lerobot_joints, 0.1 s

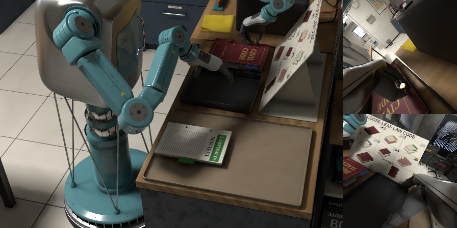R joints 56 25 -62 129 24 -96 84, 443 -21 103, 1 33 -94, 100 -4 0, 96, tips 15 -12 123, 21 106 124, 4 106 125. L joints 91 30 -99 50 102 -111 -166, 511 326 45, -1 0 -100, 99 -11 -1, 12, tips 16 -33 124, 24 -60 125, 6 -60 125. Torso joints 256. Base. Camera 806 -1446 1143, -27 73 -63, 95 30 -5
{"right_j1.pos": 55.9, "right_j2.pos": 25.3, "right_j3.pos": -61.5, "right_j4.pos": 129.1, "right_j5.pos": 24.0, "right_j6.pos": -95.6, "right_j7.pos": 83.9, "right_grip.pos": 100, "right_thumb_x.pos": 15.0, "right_thumb_y.pos": -12.0, "right_thumb_z.pos": 123.1, "right_index_x.pos": 21.2, "right_index_y.pos": 105.6, "right_index_z.pos": 124.3, "right_middle_x.pos": 4.0, "right_middle_y.pos": 106.3, "right_middle_z.pos": 125.3, "left_j1.pos": 91.5, "left_j2.pos": 30.1, "left_j3.pos": -99.2, "left_j4.pos": 50.2, "left_j5.pos": 102.3, "left_j6.pos": -111.5, "left_j7.pos": -165.6, "left_grip.pos": 13, "left_thumb_x.pos": 15.5, "left_thumb_y.pos": -32.8, "left_thumb_z.pos": 123.9, "left_index_x.pos": 23.7, "left_index_y.pos": -60.3, "left_index_z.pos": 125.3, "left_middle_x.pos": 6.5, "left_middle_y.pos": -60.2, "left_middle_z.pos": 124.6, "t1.pos": 255.5, "forward.pos": 0.0, "left.pos": 0.0, "turn_left.pos": 0.0}

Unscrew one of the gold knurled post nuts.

{"right_j1.pos": 55.9, "right_j2.pos": 25.3, "right_j3.pos": -61.5, "right_j4.pos": 129.1, "right_j5.pos": 24.0, "right_j6.pos": -95.7, "right_j7.pos": 84.0, "right_grip.pos": 100, "right_thumb_x.pos": 15.0, "right_thumb_y.pos": -12.0, "right_thumb_z.pos": 123.1, "right_index_x.pos": 21.2, "right_index_y.pos": 105.6, "right_index_z.pos": 124.3, "right_middle_x.pos": 4.0, "right_middle_y.pos": 106.3, "right_middle_z.pos": 125.3, "left_j1.pos": 89.9, "left_j2.pos": 31.0, "left_j3.pos": -95.4, "left_j4.pos": 46.5, "left_j5.pos": 105.8, "left_j6.pos": -110.8, "left_j7.pos": -155.6, "left_grip.pos": 0, "left_thumb_x.pos": 16.0, "left_thumb_y.pos": -45.4, "left_thumb_z.pos": 119.9, "left_index_x.pos": 23.1, "left_index_y.pos": -54.5, "left_index_z.pos": 123.4, "left_middle_x.pos": 6.5, "left_middle_y.pos": -55.7, "left_middle_z.pos": 122.7, "t1.pos": 255.6, "forward.pos": -0.1, "left.pos": 0.1, "turn_left.pos": 0.0}
